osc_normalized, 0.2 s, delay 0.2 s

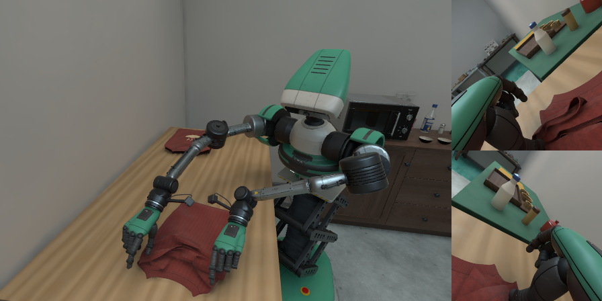R 811 -82 853, 33 16 -93, 83 41 37, 44, tips 15 7 125, 15 87 126, 6 43 75, -10 40 66, -21 39 60. L 668 98 847, 33 16 -93, -84 -40 -37, 44, tips 15 -6 124, 15 -87 126, 6 -44 74, -10 -40 66, -22 -39 59. Base. Camera 988 438 1434, -63 -66 -42, -74 68 4

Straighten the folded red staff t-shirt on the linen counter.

[0.000, 0.000, 0.000, 0.000, 0.000, 0.000, 0.09, 0.000, 0.000, 0.000, 0.000, 0.000, 0.000, 0.000, 0.000, 0.000, 0.000, 0.000, 0.000, 0.000, 0.000, 0.000, -0.030, -0.011, 0.020, -0.045, 0.066, 0.011, 0.20, 0.000, -0.019, 0.000, 0.000, 0.024, 0.000, 0.009, -0.001, 0.005, -0.006, 0.000, 0.003, 0.000, 0.000, 0.000, 0.000, 0.000, 0.000]
